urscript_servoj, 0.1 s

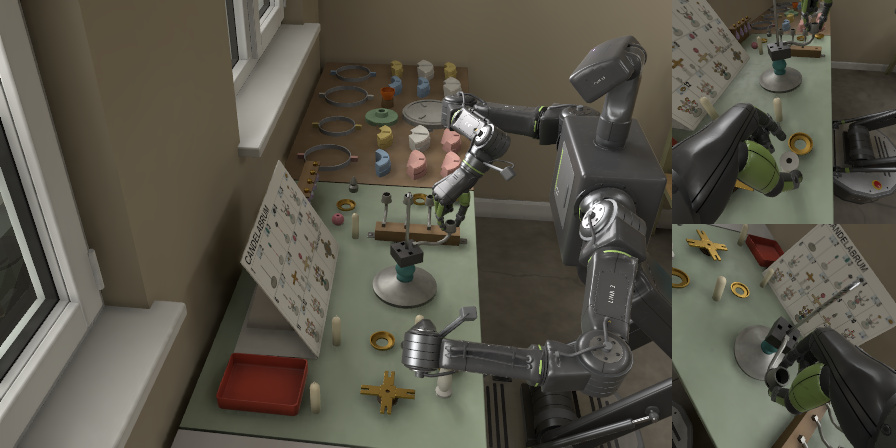R joints 84 27 -76 135 58 -93 73, 346 -1 165, 0 -1 -100, 87 50 0, 12, tips 17 28 124, 17 63 125, 6 45 63, -10 43 56, -22 41 51. L joints 34 75 -32 84 126 -95 -44, 350 387 114, -47 -28 -84, -50 87 -1, 30, tips 15 -16 124, 15 -77 125, 6 -43 74, -10 -41 66, -21 -39 59. Torso joints 330. Base. Camera 418 1376 1106, 12 -81 -57, -99 -14 -2
servoj([1.4613, 0.4652, -1.3332, 2.3548, 1.0044, -1.6177, 1.2794]) # right
rq_move(224) # right
set_thumb([0.017, 0.028, 0.124]) # right
set_index([0.017, 0.063, 0.125]) # right
set_middle([0.006, 0.045, 0.063]) # right
set_ring([-0.010, 0.043, 0.056]) # right
set_little([-0.022, 0.041, 0.051]) # right
servoj([0.6006, 1.3156, -0.5508, 1.4605, 2.1966, -1.6517, -0.7739]) # left
rq_move(176) # left
set_thumb([0.015, -0.016, 0.124]) # left
set_index([0.015, -0.077, 0.125]) # left
set_middle([0.006, -0.043, 0.074]) # left
set_ring([-0.010, -0.041, 0.066]) # left
set_little([-0.021, -0.039, 0.059]) # left
set_torso([0.330])
set_base([0.000, 0.000, 0.0000])

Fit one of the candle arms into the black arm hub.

rq_move(255) # right
set_thumb([0.018, 0.039, 0.121]) # right
set_index([0.018, 0.052, 0.122]) # right
set_little([-0.021, 0.041, 0.051]) # right
rq_move(177) # left
set_index([0.015, -0.078, 0.125]) # left
set_ring([-0.010, -0.040, 0.065]) # left
set_base([0.000, 0.000, -0.0001])
